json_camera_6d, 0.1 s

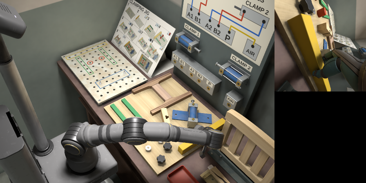R 302 202 1246, 42 39 82, -57 -58 57, 25, tips 12 23 106, 19 60 108, 3 60 108. Base. Camera 1078, 0 -70 -71
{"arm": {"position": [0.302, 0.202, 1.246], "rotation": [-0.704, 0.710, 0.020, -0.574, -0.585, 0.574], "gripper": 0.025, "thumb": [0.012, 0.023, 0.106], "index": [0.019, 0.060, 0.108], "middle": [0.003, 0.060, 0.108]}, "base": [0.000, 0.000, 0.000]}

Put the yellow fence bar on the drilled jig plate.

{"arm": {"position": [0.302, 0.202, 1.246], "rotation": [-0.704, 0.710, 0.019, -0.574, -0.585, 0.573], "gripper": 0.009, "thumb": [0.012, 0.053, 0.098], "index": [0.018, 0.045, 0.105], "middle": [0.003, 0.046, 0.105]}, "base": [0.000, 0.000, 0.000]}
